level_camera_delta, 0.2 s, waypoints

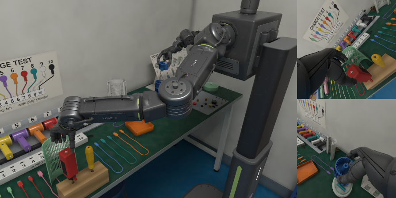R 100 468 1291, -21 91 -35, -84 2 54, 51, tips 12 6 105, 20 70 105, 5 70 105, -8 35 47, -18 35 43. L -270 529 630, -6 100 -7, 67 -1 -75, 61, tips 13 -3 104, 18 -76 105, 4 -76 106, -10 -76 102, -23 -75 92. Base. Camera 1582, 1 48 88, 100 -2 0

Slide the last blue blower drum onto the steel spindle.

R487510556501500502485t500515499i499493499m500492498r500500500l501499501 L500500500499500501501t501500500i500499500m500499500r500500500l500498499 B500499499
